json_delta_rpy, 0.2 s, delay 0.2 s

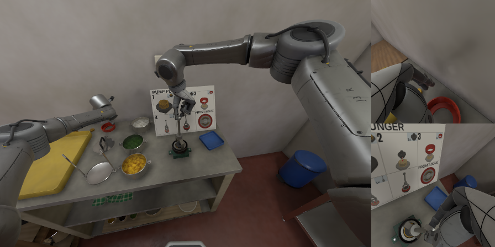R 597 21 259, -20 27 -94, 54 -77 -33, 0, tips 17 39 134, 18 58 134, 7 47 71, -11 44 62. L 810 537 65, 23 -5 -97, -20 -98 0, 101, tips 9 8 134, 26 -109 136, 6 -111 135, -11 -43 72. Base. Camera 142 1 604, 76 -2 -65, -2 -100 0

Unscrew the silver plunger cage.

{"right": {"position": {"x": -0.2, "y": 0.4, "z": 0.3}, "rotation": {"roll": 0.4, "pitch": 0.2, "yaw": 23.6}, "ring": {"ring_x": 0.0, "ring_y": 1.9, "ring_z": -0.7}}}
